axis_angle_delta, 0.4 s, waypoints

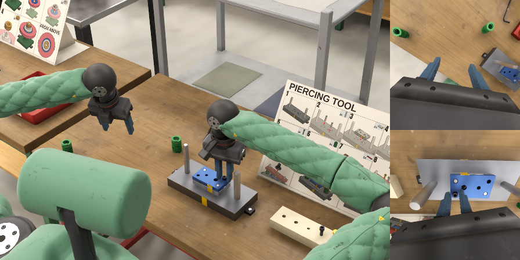R 676 73 74, 1 0 -100, -11 99 0, 20. L 603 383 182, 29 8 -95, 26 -97 0, 68. Camera -406 -551 1149, 67 45 -59, 52 -85 -4

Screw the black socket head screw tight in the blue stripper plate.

right position: 0.0 0.1 0.1; rotation: 0.00 0.00 1.00 51.2
left position: 0.0 0.0 0.0
